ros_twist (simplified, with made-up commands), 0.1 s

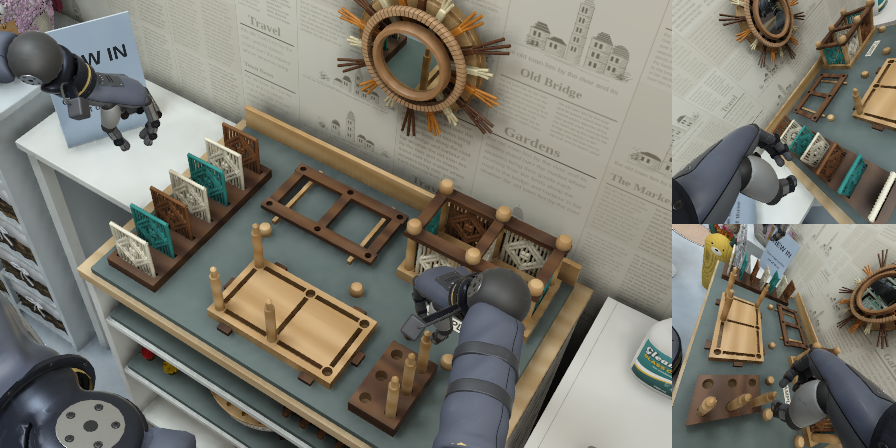R 548 -290 956, 0 0 -100, 40 91 0, 10, tips 15 29 124, 15 64 126, 7 44 74, -10 40 66, -21 39 59. L 468 257 1017, 0 0 -100, -96 26 0, 20, tips 15 -30 124, 24 -64 125, 6 -65 125, -10 -40 66, -21 -39 60. Base. Camera -23 -618 1931, 48 43 -76, 68 -74 1

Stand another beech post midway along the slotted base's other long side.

right_twist: {linear: {x: -0.004, y: 0.001, z: -0.062}, angular: {x: 0.00, y: 0.00, z: 0.00}}
right_gripper: {position: 0.009}
right_thumb: {thumb_x: 0.001, thumb_y: 0.021, thumb_z: 0.000}
right_index: {index_x: 0.000, index_y: -0.024, index_z: 0.000}
right_middle: {middle_x: 0.000, middle_y: 0.000, middle_z: 0.000}
right_ring: {ring_x: 0.000, ring_y: 0.000, ring_z: 0.000}
right_little: {little_x: 0.000, little_y: 0.000, little_z: 0.000}
left_twist: {linear: {x: 0.000, y: 0.000, z: 0.000}, angular: {x: 0.00, y: 0.00, z: 0.00}}
left_gripper: {position: 0.020}
left_thumb: {thumb_x: 0.000, thumb_y: 0.000, thumb_z: 0.000}
left_index: {index_x: 0.000, index_y: 0.000, index_z: 0.000}
left_middle: {middle_x: 0.000, middle_y: 0.000, middle_z: 0.000}
left_ring: {ring_x: 0.000, ring_y: 0.000, ring_z: 0.000}
left_little: {little_x: 0.000, little_y: 0.000, little_z: 0.000}
cmd_vel: {linear: {x: 0.000, y: 0.000}, angular: {z: 0.00}}
